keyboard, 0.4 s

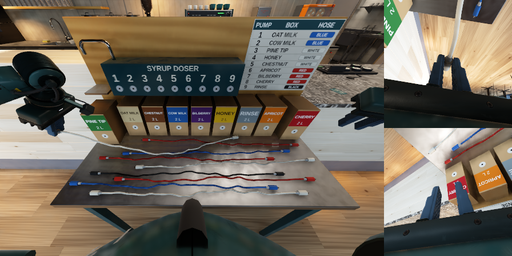R 447 227 277, 20 87 45, -92 1 39, 26. L -432 272 302, -50 86 6, -11 1 -99, 15. Base. Head 0 41. Camera 1304, 0 66 75, 100 0 0

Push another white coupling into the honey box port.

R> a5 f4 w2 e1 L> a3 x15
